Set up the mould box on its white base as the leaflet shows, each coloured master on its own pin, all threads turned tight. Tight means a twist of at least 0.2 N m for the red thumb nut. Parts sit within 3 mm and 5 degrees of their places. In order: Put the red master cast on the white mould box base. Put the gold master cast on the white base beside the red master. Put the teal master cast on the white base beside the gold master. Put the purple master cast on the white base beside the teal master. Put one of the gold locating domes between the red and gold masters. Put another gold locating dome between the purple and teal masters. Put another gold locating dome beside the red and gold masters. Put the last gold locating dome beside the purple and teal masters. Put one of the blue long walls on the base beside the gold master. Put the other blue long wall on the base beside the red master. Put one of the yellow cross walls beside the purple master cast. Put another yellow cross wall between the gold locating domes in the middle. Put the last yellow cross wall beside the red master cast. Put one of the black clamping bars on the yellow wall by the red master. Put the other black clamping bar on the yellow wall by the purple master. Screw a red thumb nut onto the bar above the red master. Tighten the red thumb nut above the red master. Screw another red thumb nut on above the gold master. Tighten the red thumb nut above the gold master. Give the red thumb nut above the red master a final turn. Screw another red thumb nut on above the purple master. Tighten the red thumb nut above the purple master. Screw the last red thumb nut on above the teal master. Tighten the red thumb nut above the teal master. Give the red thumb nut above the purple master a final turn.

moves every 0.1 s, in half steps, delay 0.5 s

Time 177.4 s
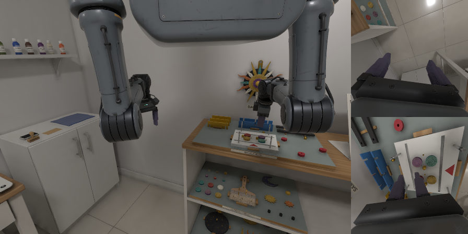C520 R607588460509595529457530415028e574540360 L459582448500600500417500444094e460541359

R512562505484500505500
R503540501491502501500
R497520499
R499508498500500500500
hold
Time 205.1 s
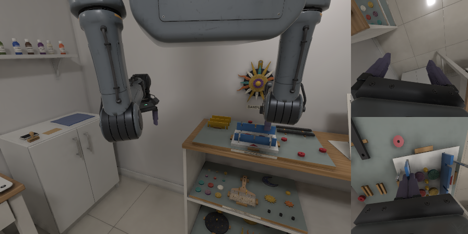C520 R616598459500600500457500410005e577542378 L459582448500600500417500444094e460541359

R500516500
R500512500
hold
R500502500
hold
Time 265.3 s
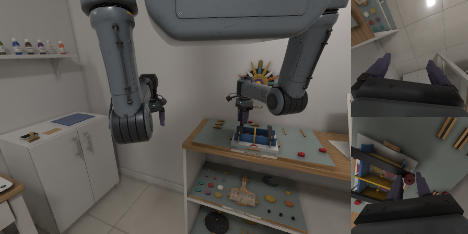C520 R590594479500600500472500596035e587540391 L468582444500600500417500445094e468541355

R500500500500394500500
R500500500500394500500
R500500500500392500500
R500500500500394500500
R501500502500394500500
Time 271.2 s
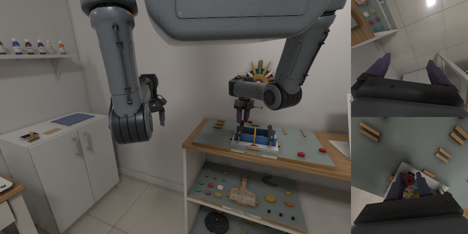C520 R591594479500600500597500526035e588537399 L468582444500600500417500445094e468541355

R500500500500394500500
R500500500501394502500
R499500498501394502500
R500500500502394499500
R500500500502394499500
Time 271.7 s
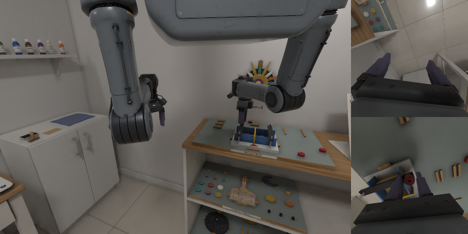C520 R590594479500600500552500586035e588539395 L468582444500600500417500445094e468541355

R500500500500394500500
R500500500500392500500
R500500500500392500500
R500500500500394500500
R500500500500394500500
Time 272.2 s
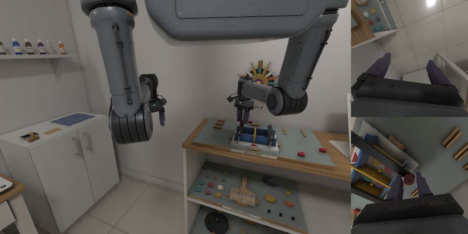C520 R590594479500600500453500588035e587540390 L468582444500600500417500445094e468541355

R501500502500394500500
R500500500500394500500
R500500500500394500500
R500500500499394498500
R500500500499392498500
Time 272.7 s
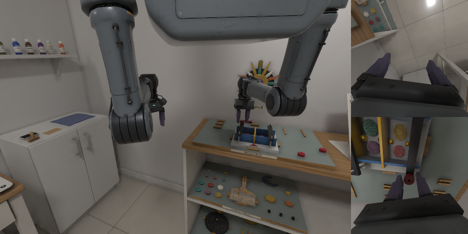C520 R590594479500600501400500504035e585540389 L468582444500600500417500445094e468541355

R500500500500392500500
R500500500500394500500
R500500500500394500500
R501500502500394500500
R501500502500394500500
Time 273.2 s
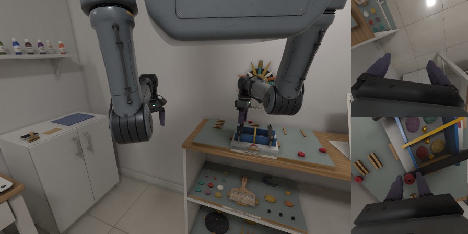C520 R590594479500600500445500416035e584540391 L468582444500600500417500445094e468541355

R500500500499398498464
R500500500499424498500
R500500500498454501500e496498505
R502500499498478501500
hold
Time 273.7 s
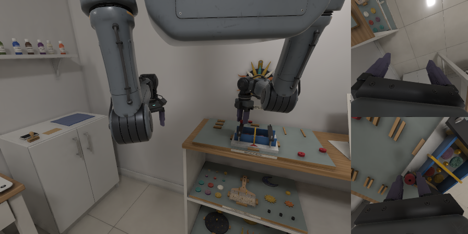C520 R590594479500600501545501410035e584538396 L468582444500600500417500445094e468541355

R499500498
hold
hold
hold
R499500498500548500500
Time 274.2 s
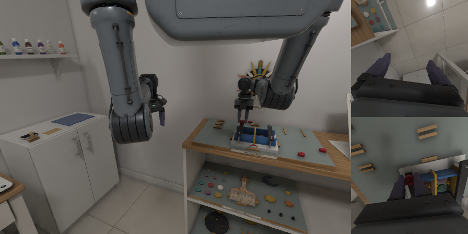C520 R591594480500600500588500453025e584537399 L468582444500600500417500445094e468541355

R499500498500594500500
R499500498500606500500
R497500499500608500500
R497500499501610502500
R497500499501610502500
R498500501500608500500
R498500501500608500500
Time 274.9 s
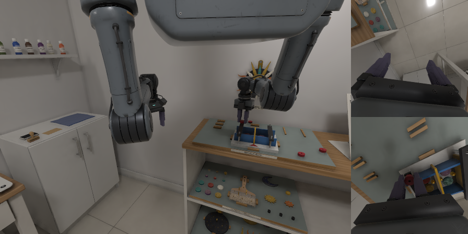C520 R591594479500600500567500426025e584538397 L468582444500600500417500445094e468541355

R497500502501610502500
R497500502501610502500
R498500504500610500500
R498500504500610500500
R499500503503608501500
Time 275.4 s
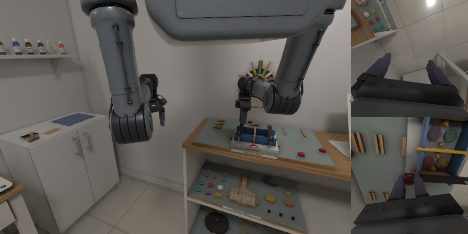C520 R591594479500600500471500404025e584539391 L468582444500600500417500445094e468541355

R499500503503608501500
R501500502500610500500
R499500503500608500500
R501500502500606500500
R501500502500606500500
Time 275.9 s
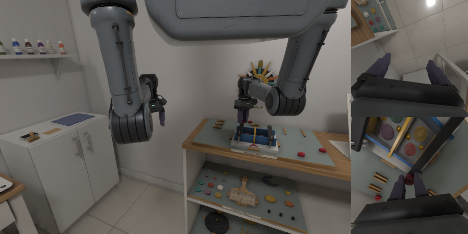C520 R591594479500600499403500477025e585540389 L468582444500600500417500445094e468541355

R501500502500608500500
R501500502500608500500
R501500502500606500500
R501500502501606502500
R501500502500606500500
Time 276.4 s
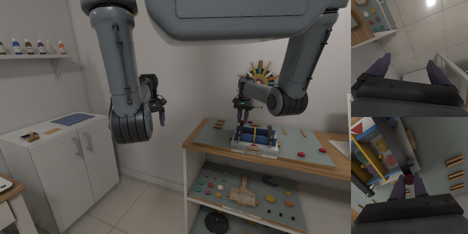C520 R590594479500600500431500572024e587540390 L468582444500600500417500445094e468541355

R500500500500608500500
R500500500500608500500
R500500500500602500511e500496516
R500500500500576500500
R500500500500546500500
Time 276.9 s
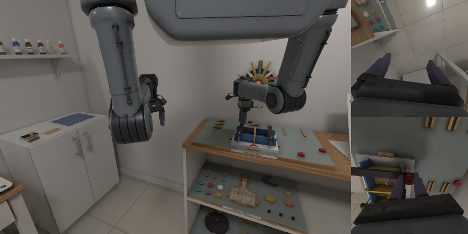C520 R590594479500600500537500593024e588538395 L468582444500600500417500445094e468541355

R500500500500522500500
hold
hold
hold
hold
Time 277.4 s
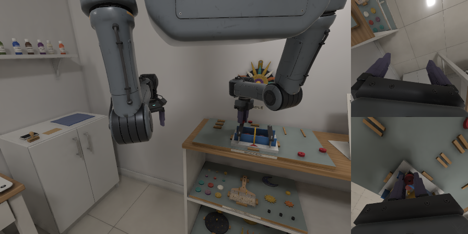C520 R591594479500600500594500535024e589537399 L468582444500600500417500445094e468541355

R500500500500454500500
R500500500500408500500
R500500500500394500500
R500500500502392499500
R500500500502392499500
R499500498500394500500
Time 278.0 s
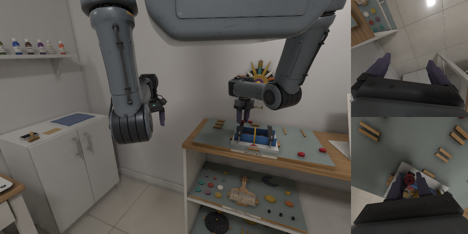C520 R591594479500600500595500530035e588537400 L468582444500600500417500445094e468541355

R500500500500394500500
R500500500500394500500
R500500500500394500500
R500500500500392500500
R500500500500392500500
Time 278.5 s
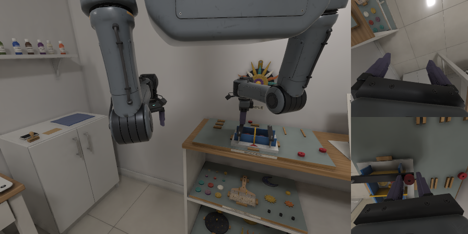C520 R591594479501600500523500597035e588539394 L468582444500600500417500445094e468541355

R500500500500394500500
R500500500500394500500
R500500500498394501500
R500500500498394501500
R501500502500394500500
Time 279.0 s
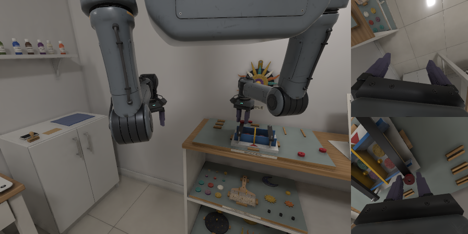C520 R591594479500600500428500569035e587540389 L468582444500600500417500445094e468541355

R500500500500394500500
R498500501500392500500
R498500501500394500500
R500500500500394500500
R502500499500394500500
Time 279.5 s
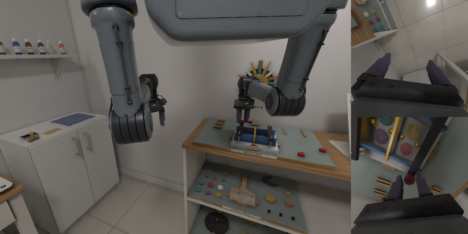C520 R591594479500600500404500473035e585540389 L468582444500600500417500445094e468541355

R500500500500394500500
R500500500500392500500
R500500500500392500500
R501500502500394500500
R500500500500400500465
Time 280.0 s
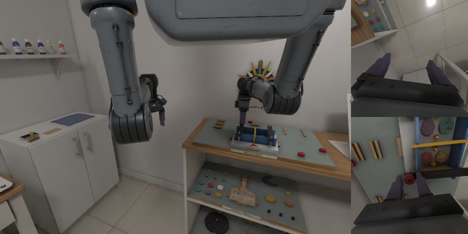C520 R590594479500600500474500404035e584540392 L468582444500600500417500445094e468541355

R500498500500424500500
R500500500500454500500
R500500500500478500500
hold
hold
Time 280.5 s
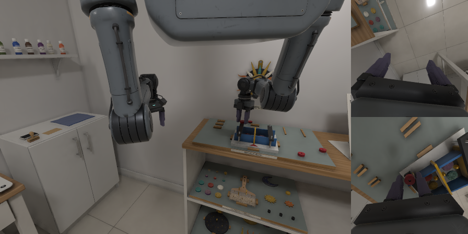C520 R590594479500600501569501428035e584538397 L468582444500600500417500445094e468541355

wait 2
R500500500500546500500
R500500500498592501500
R500500500498608501500
R500500500500608500500
R500500500500608500500
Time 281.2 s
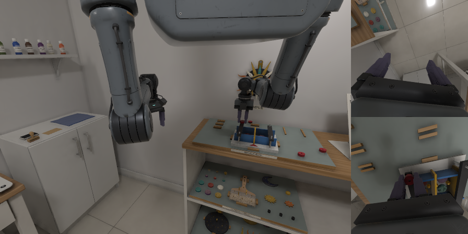C520 R591594479500600501588500453024e584537400 L468582444500600500417500445094e468541355

R500500500500608500500
R498500501500608500500
R498500501501608502500
R498500501501606502500
R498500501501606502500
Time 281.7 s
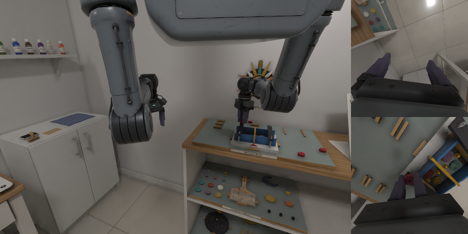C520 R591594479500600500532500405024e584539395 L468582444500600500417500445094e468541355

R498500501501606502500
R498500501501606502500
R498500501501608502500
R498500501501608502500
R498500501501606502500
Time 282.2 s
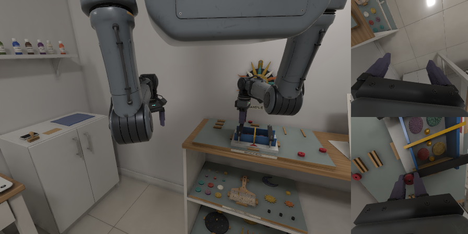C520 R591594479500600500434500425024e584540390 L468582444500600500417500445094e468541355

R500500500501606502500
R501500502500606500500
R501500502500606500500
R500500500500608500500
R500500500500608500500
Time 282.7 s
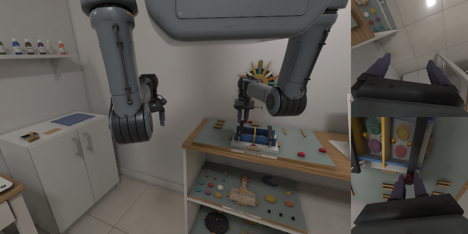C520 R591594479500600500402500519024e586540389 L468582444500600500417500445094e468541355

R500500500500606500500
R500500500500606500500
R500500500502606499500
R500500500500608500500
R500500500500608500500
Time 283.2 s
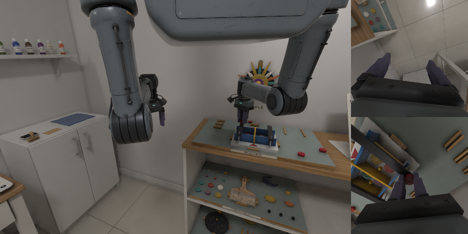C520 R590594479500600500466500594024e587540391 L468582444500600500417500445094e468541355

R500500500500602500511
R500500500500576500500
R500500500500546500500e498500504
R500500500500522500500
hold
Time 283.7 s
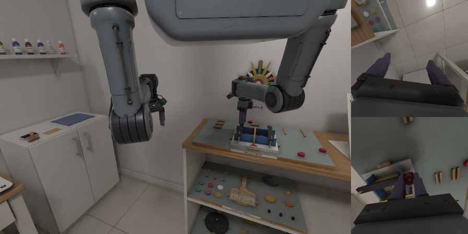C520 R590594479500600500564500577024e588538396 L468582444500600500417500445094e468541355

hold
hold
hold
R500482500502498499500
R505466497500490500500e541502487
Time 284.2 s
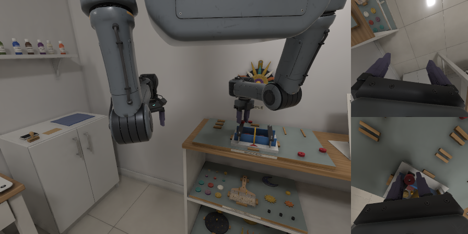C520 R591594479500600500597500526035e588537399 L468582444500600500417500445094e468541355

R527462479500458500500e552506466
R550466460500426500507e550508448
R568480447500414500500
R577494439498410501500
R582500435498408501500
R583502437500410500500
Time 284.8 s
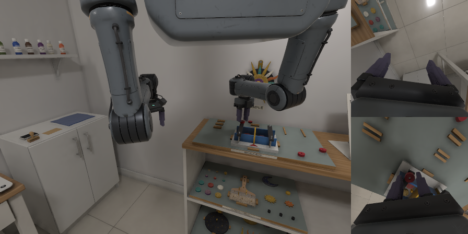C520 R591591479500600500596500529035e593537398 L468582444500600500417500445094e468541355

R583506437500410500500
R582512438499408498500
R582520438501408497500
R580526439500408500500
R577530439500408500500
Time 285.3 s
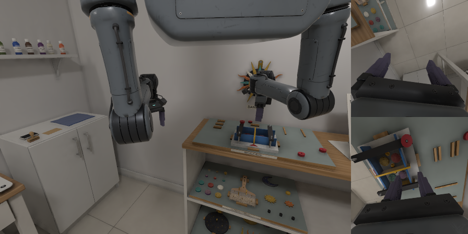C520 R609586464500600500546500589042e600540380 L468582444500600500417500445094e468541355

R578534440499410498500
R578536440499410498500
R579534442502410499500
R578532443502410499500
R573530446499416498500
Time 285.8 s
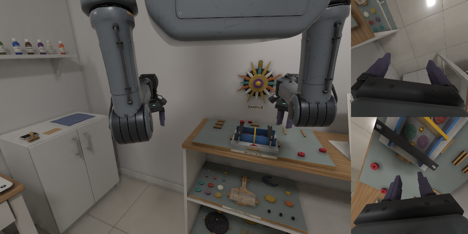C520 R632590447499600500460499592042e590542369 L468582444500600500417500445094e468541355

R557524458499436498500
R537514473501458497500
R516508488501478497500
R504502495500494500500
hold
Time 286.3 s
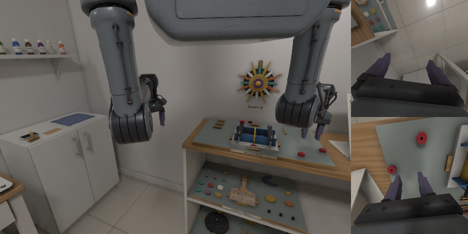C520 R654599430499600501404499529042e584542372 L468582444500600500417500445094e468541355

hold
R499514503
R499526503497500499500
R501528502
R502524499
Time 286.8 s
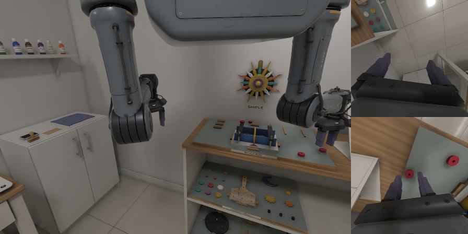C520 R662603423500600501400500493042e587542374 L468582444500600500417500445094e468541355

R499520498
R498516501500500500460
R500510500500500500460
R500502500500500500460
R500500500500500500460
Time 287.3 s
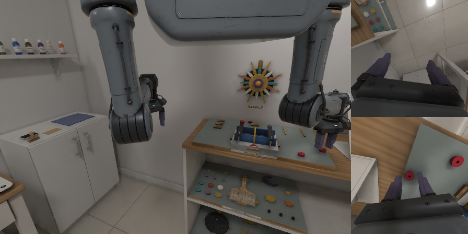C520 R663607423500600499400500493042e588542373 L468582444500600500417500445094e468541355

hold
hold
hold
hold
Re493500507
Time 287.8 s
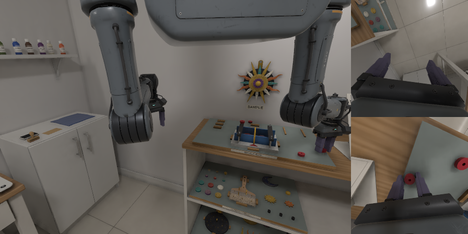C520 R663611423500600499400500493025e589542373 L468582444500600500417500445094e468541355

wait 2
Re497500511
hold
Re500500516
R499498498
R497484502500494500500
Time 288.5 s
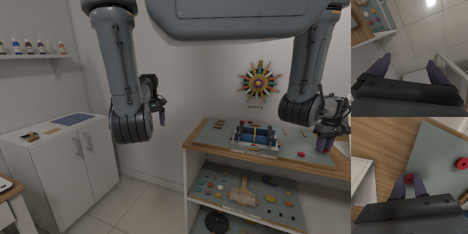C520 R663611423500600500400500493025e588542374 L468582444500600500417500445094e468541355

R494468501500484500500
R480444505500458500500
R460424511500432500500
R436434514498420501500e485498453
R415454519499416503500e476498456
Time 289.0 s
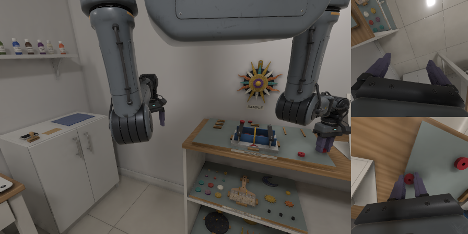C520 R662611423500600500400500493025e588542377 L468582444500600500417500445094e468541355

R404476524499418503500e467496462
R398490525501420502500e465494463
R396494526501422502500e471494464
R396496526501424502500
R398496525501424502500
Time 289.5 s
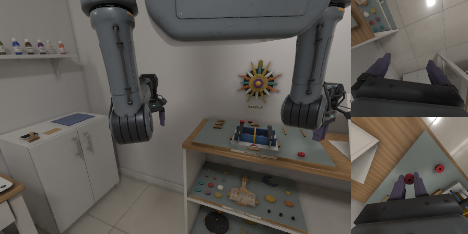C520 R651594426501600499419500442025e584542364 L468582444500600500417500445094e468541355

R395496524501424502500
R395496524498424501500
R398496525498424501500
R399496527501426502500
R397496528501426502500
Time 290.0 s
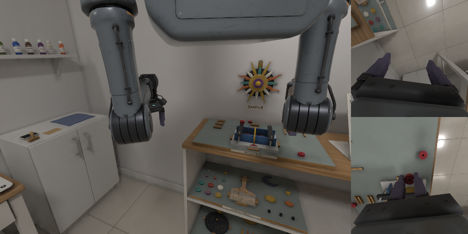C520 R623591433501600499482500402025e577540354 L468582444500600500417500445094e468541355

R398496525499426503500
R405496525499428503500
R425498520501444502500
R450498514501464502500
R475498506500482500500
